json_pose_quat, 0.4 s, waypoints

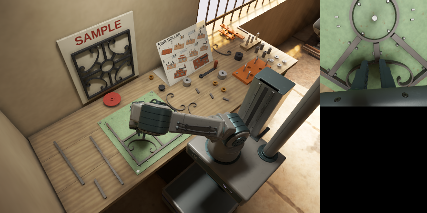R 266 -363 59, 0 0 -100, -69 72 0, 19. Base. Camera 612 193 1134, -40 -47 -79, -76 65 0
{"arm": {"position": [0.266, -0.363, 0.059], "rotation": [0.002, -0.373, 0.928, -0.001], "gripper": 0.019}, "base": [0.000, 0.000, 0.000]}

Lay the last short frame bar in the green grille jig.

{"arm": {"position": [0.357, -0.348, 0.080], "rotation": [0.002, -0.396, 0.918, -0.001], "gripper": 0.043}}
